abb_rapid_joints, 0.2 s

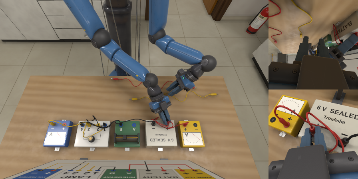R joints -52 28 54 -31 -35 39, 551 276 882, 70 40 -59, 51 -86 1, 11. L joints 40 -1 107 42 -114 70, 397 306 913, 24 -59 -77, 97 16 18, 23. Torso joints 731. Base. Camera 754 112 1577, -48 0 -88, -1 100 0
T_ROB_R: MoveAbsJ [-51.8,28.2,54.0,-31.2,-34.9,39.3], vmax, fine, tool0;
T_ROB_R: g_MoveTo 11.3;
T_ROB_L: MoveAbsJ [40.1,-0.8,106.6,41.6,-113.7,70.1], vmax, fine, tool0;
T_ROB_L: g_MoveTo 23.3;
Set_torso [731.5];
Set_base [0.0,0.0,0.0];

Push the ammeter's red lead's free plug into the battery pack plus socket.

T_ROB_R: MoveAbsJ [-51.6,30.0,48.7,-31.5,-33.1,40.4], vmax, fine, tool0;
T_ROB_R: g_MoveTo 0.3;
T_ROB_L: MoveAbsJ [40.1,-0.2,105.7,41.6,-113.6,70.1], vmax, fine, tool0;
Set_torso [730.5];
Set_base [0.1,0.2,0.0];
